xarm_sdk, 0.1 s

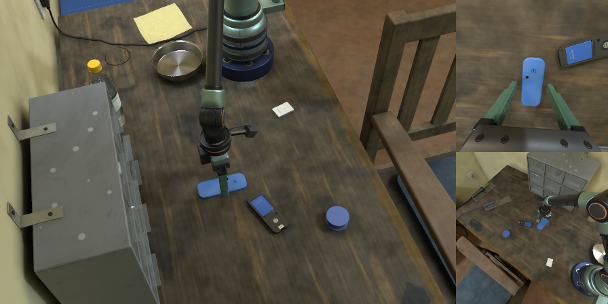R 409 -170 25, 0 0 -100, 100 -1 0, 63. Camera 1117 -263 1067, -60 10 -79, 25 97 -7
arm.set_servo_cartesian([409.2, -169.8, 24.9, 180.0, 0.0, 89.4])
arm.set_gripper_position(672)

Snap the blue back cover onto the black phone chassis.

arm.set_servo_cartesian([409.6, -168.9, 18.9, 179.9, 0.0, 89.6])
